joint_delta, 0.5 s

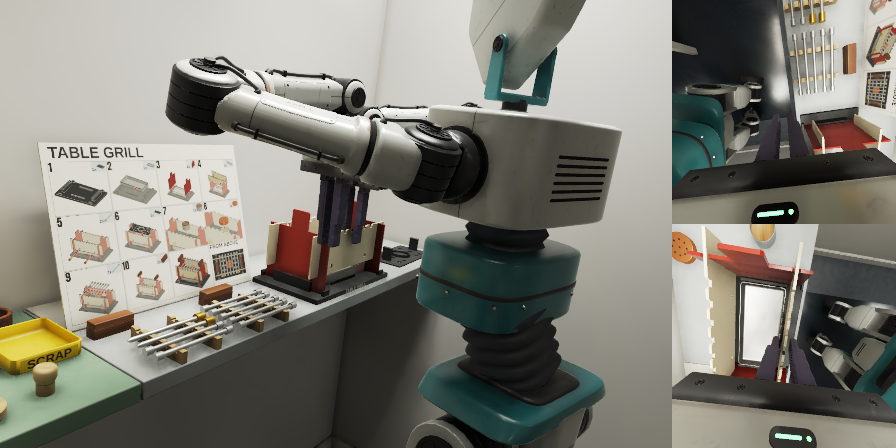R joints 102 10 -95 94 101 -86 -22, 407 21 120, 0 0 -100, -96 -27 0, 19. L joints 107 57 -87 139 109 -94 8, 283 194 161, 0 -1 -100, 96 27 -1, 13. Torso joints 391. Base. Camera -436 818 397, 73 -65 -21, -64 -76 12

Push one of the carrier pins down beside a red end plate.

R526505529493528467496500 L420751476471385481215500 B500500500
